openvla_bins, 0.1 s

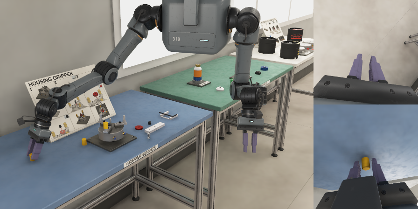R -521 211 1420, -31 95 5, 68 25 -69, 32. L 360 174 1311, -5 100 -7, -99 -4 13, 22. Base. Camera 727, -1 -93 -36

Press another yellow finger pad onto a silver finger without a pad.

128 128 128 128 128 128 2 128 128 128 128 128 128 58 128 128 128
